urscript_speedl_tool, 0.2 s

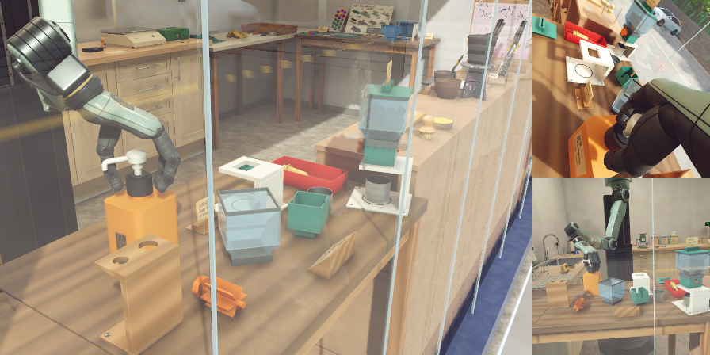R -218 338 834, 1 100 0, 96 -1 27, 51, tips 20 21 149, 27 91 150, 5 91 150, -16 92 145. Camera 490, 0 37 93, 100 -1 0

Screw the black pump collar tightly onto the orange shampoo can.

speedl(in_tool([0.000, 0.000, 0.000, 0.00, 0.00, 0.00]), a=5)
rq_move(154)
set_thumb([-0.001, 0.029, 0.000])
set_index([0.000, -0.021, 0.000])
set_middle([0.005, -0.020, 0.000])
set_ring([0.000, -0.020, 0.000])
